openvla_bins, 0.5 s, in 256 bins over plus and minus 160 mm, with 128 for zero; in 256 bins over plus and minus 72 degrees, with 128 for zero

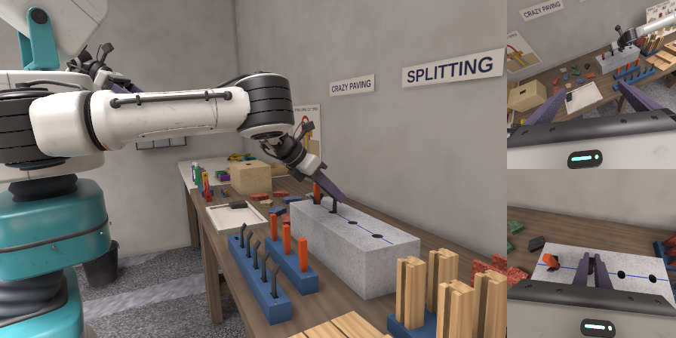R 233 74 836, 72 61 33, 30 17 -94, 13. L -316 -198 962, 85 52 13, 0 24 -97, 128. Base. Camera 399, -7 -98 -19

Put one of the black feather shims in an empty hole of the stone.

129 142 131 128 128 128 64 128 128 128 128 128 128 255 128 128 128
